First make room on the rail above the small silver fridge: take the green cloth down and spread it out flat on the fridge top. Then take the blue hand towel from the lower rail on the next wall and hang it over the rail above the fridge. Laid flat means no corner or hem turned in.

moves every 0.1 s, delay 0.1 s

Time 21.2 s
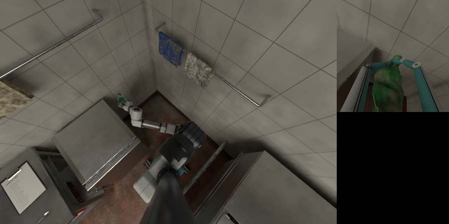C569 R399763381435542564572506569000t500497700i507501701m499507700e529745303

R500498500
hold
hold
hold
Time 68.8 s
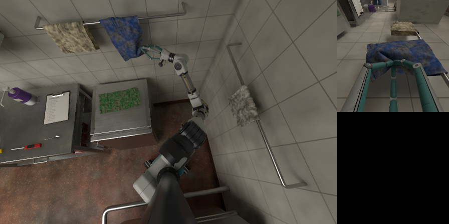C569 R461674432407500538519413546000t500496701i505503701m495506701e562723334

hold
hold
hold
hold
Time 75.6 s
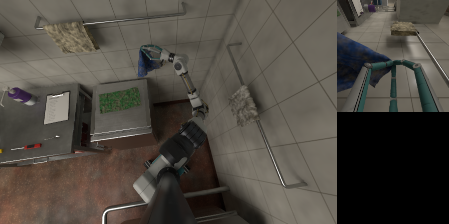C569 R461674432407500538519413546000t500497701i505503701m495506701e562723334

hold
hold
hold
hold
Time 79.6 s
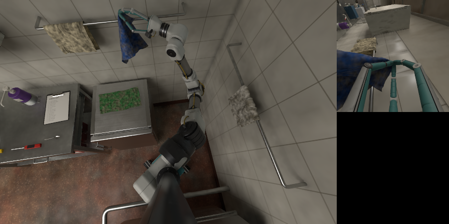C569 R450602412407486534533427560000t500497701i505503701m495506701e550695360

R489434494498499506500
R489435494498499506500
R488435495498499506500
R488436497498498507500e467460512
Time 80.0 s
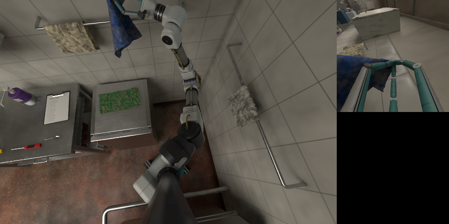C569 R446579411408481533537431562000t500497701i505503701m495506701e541680368

R487436501498498506500e466456510
R486437505499498505500
R486437510
R486438514501499503500
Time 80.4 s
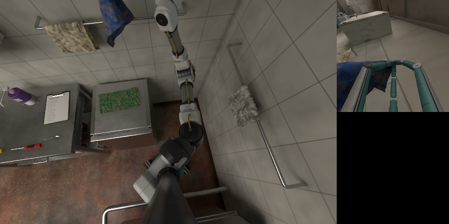C569 R441556413408476531539435565000t500497701i505503701m495506701e529663372

R486441517501499503500
R486447520501498502500
R488458523
R490470525
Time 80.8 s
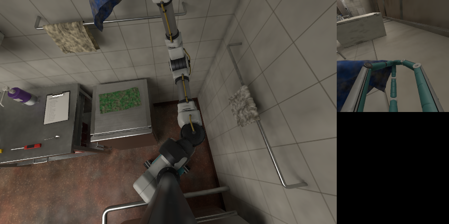C569 R436537420408473529539435565000t500497701i505503701m495506701e519644371

R493483528500500501500
R494492531
R495497533500501501500
R495499532
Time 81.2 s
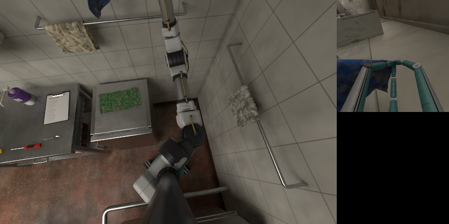C569 R434531431408473528539435566000t500497701i505503701m495506701e515632369

R495499532
R495498532
R495498532
R496498529
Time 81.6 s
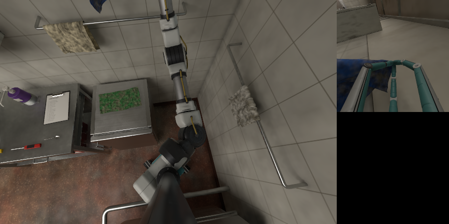C569 R432531443408472528540435565000t500497701i505503701m495506701e512624366

R497499518
hold
hold
hold
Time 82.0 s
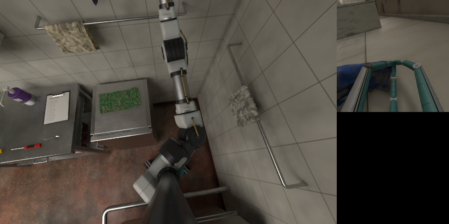C569 R431531451408472528540435565000t500497701i505503701m495506701e511612361

R500500497
hold
hold
hold
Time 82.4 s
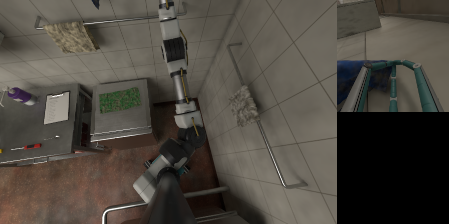C569 R431531451408472529540435565000t500497701i505503701m495506701e511611361

R501513495500500498500
R501527495500500495500
R501538496501500494500
R501540496501499493500
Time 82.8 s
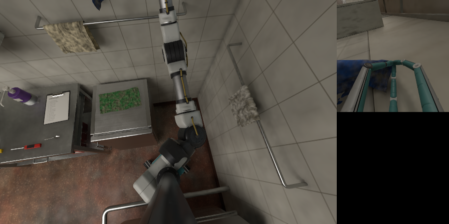C569 R431537451407476529538434565000t500497701i505503701m495506701e511617363

R501540495501499493500
R502539494501499493500
R501539495501499493500
R501540495501499493500e515529508
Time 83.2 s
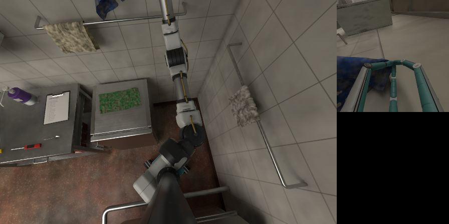C569 R431552450406483528532431565000t500497701i505503701m495506701e514631368

R501540494501499493500
R502539491501499494500
R503538488501499494500
R504538485501499494500
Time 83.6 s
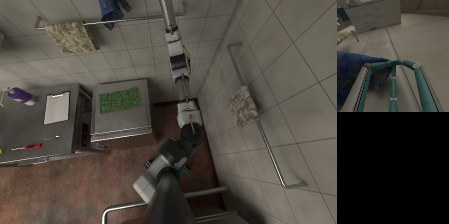C569 R431567449404490528526428564000t500497701i505503701m495506701e519642371

R504538481501499495500
R506538478500500496500
R506537475500500497500
R507537473501500497500
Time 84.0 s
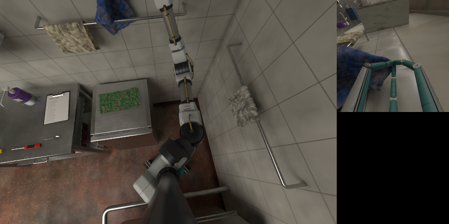C569 R433581443404495528522426564000t500497701i505503701m495506701e526656372

R508537472501499497500
R508537471501499496500
R509537472
R509538473
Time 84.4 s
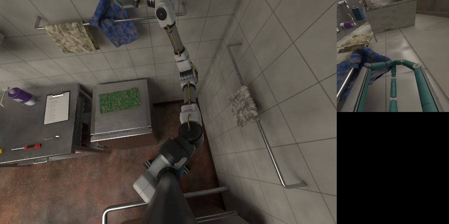C569 R436595434404499528519425563000t500497701i505503701m495506701e535669370

R510539474
R511539476
R512539477
R511539479
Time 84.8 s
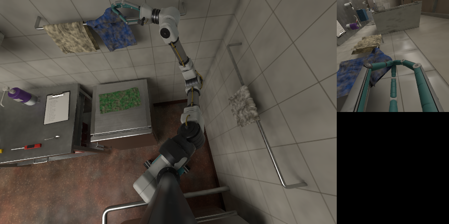C569 R439609426404499527518425563000t500497701i505503701m495506701e545682366

R511540483501500499500
R511540487502501498500
R511540492504503498500
R510539496505504498500
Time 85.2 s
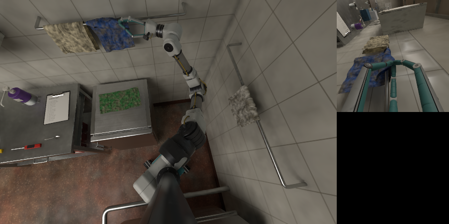C569 R443624421404500528518423562000t500497701i505503701m495506701e554693360

R509538501505504498500
R508536504505504498500
R507533508506504498500
R506530512507503498500
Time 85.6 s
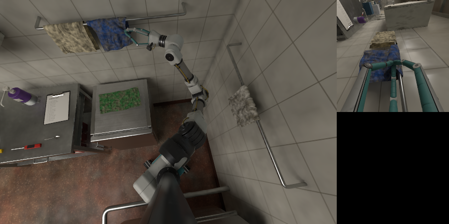C569 R447638422406500533519419556000t500497701i505503701m495506701e559703353

R505527516508503497500
R504524517507503497500
R502516512505502498500
hold
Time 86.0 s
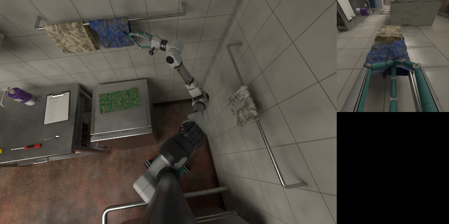C569 R449647429407500536519414548000t500497701i505503701m495506701e561707349

hold
hold
hold
hold
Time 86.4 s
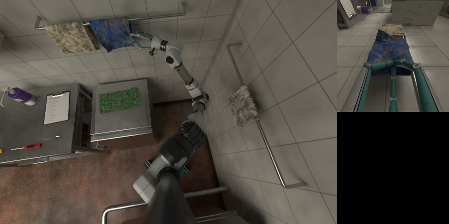C569 R449649430407500537519414547000t500497701i505503701m495506701e561708349

hold
hold
hold
hold
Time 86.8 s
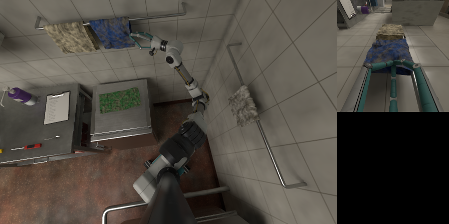C569 R449649430407500537519414547000t500497701i505503701m495506701e561708349

hold
hold
hold
hold
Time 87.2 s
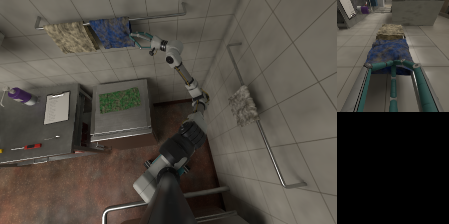C569 R449649430407500537519414547000t500497701i505503701m495506701e561708349

hold
hold
hold
hold
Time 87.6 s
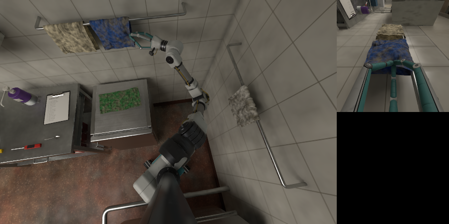C569 R449649430407500537519414547000t500497701i505503701m495506701e561708349

hold
hold
hold
hold
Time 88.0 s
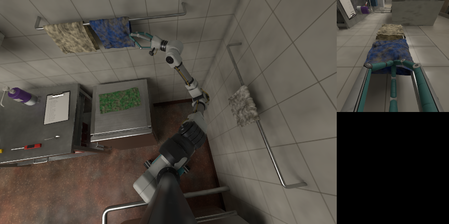C569 R449649430407500537519414547000t500497701i505503701m495506701e561708349

hold
hold
hold
hold
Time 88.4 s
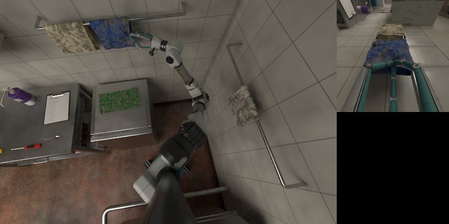C569 R449649430407500537519414547000t500497701i505503701m495506701e561708349

hold
hold
hold
hold
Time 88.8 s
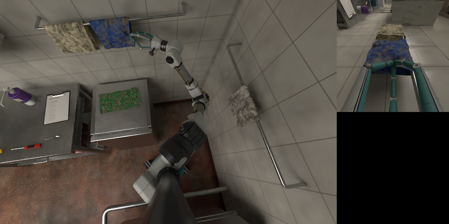C569 R449649430407500537519414547000t500497701i505503701m495506701e561708349

hold
hold
hold
hold
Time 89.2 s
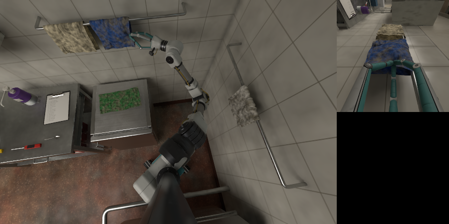C569 R449649430407500537519414547000t500497701i505503701m495506701e561708349

hold
hold
hold
R500502500
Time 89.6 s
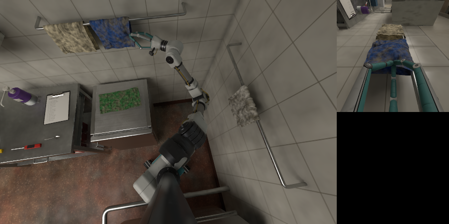C569 R449649430407500537519414547000t500497701i505503701m495506701e561708349

R499506503
R499509505
R498508505t500515494m517487492
R499505503t500507496i491494495m510491494
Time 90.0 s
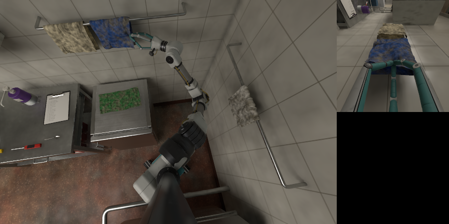C569 R448651431407500537519414547000t500497701i505503701m495506701e561708348

R499502500t500491498i505503498m496499497
R500500498t500481499i514508499m486505499
Rt500480500i516510500m484507500
hold
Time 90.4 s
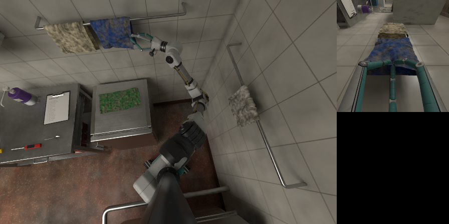C569 R448653432407500537519414547019t500483699i513507699m487508699e560709348

Rt500496500i504503500m496503500
Rt500501500
R501498498t500498500i502501500m498501500
R509499497t500492500i507504500m493504500
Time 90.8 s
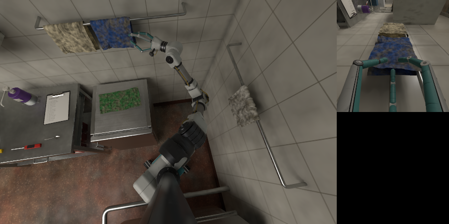C569 R448653432407500537519414547036t500476700i521512700m479512700e560709348

R519499496t500486500i512507500m488507500
R527500495t500484500i515508500m485508500
R532500494
R534501490500502500500
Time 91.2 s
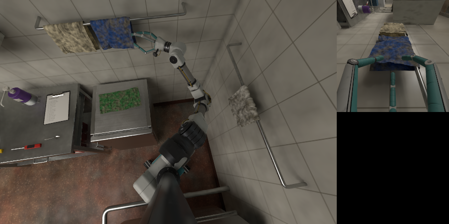C569 R455653432407500537519414547067t500459700i535520700m466520700e564709346

R535502484500504499500
R536502478500506499500
R537502473501508500500
R537502472501509500500
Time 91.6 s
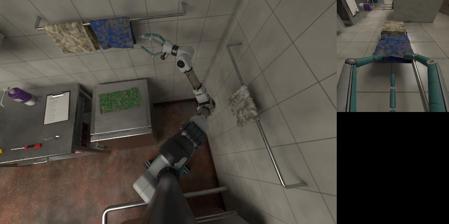C569 R468654427409500542521414546074t500457700i538521700m462521700e571713339

R535502472501508500500
R525500480500506500500
hold
hold
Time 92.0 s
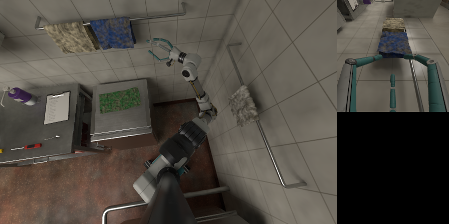C569 R479655420413500550525413543074t500457700i538521700m462521700e575720329

hold
hold
hold
hold
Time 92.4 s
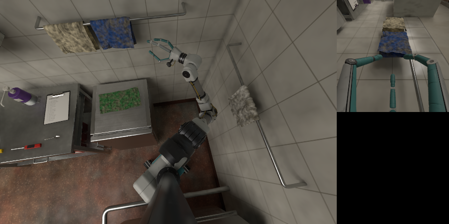C569 R479655420413500550525413543074t500457700i538521700m462521700e575720328

hold
hold
hold
hold
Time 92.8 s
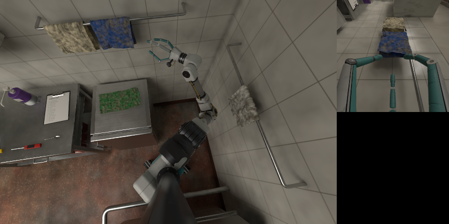C569 R479655420413500550525413543074t500457700i538521700m462521700e575720328

hold
hold
hold
hold
